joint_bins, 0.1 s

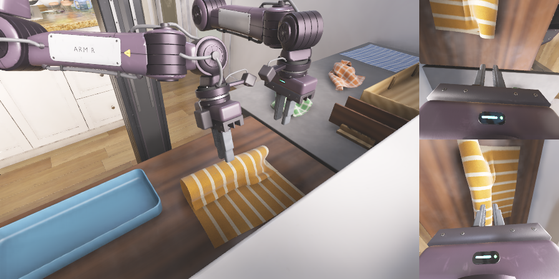R joints 19 14 -50 89 -31 -77 -6, 467 -11 90, 34 -2 -94, 94 -6 34, 15. L joints 2 -2 -2 95 -17 -97 -75, 457 183 103, 0 1 -100, -100 6 0, 16. Torso joints 889. Base. Camera 751 -249 439, -63 44 -64, 59 81 -3

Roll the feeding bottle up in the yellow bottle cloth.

131 128 121 123 133 132 130 129 128 128 128 128 128 128 128 37 128 128 128 128
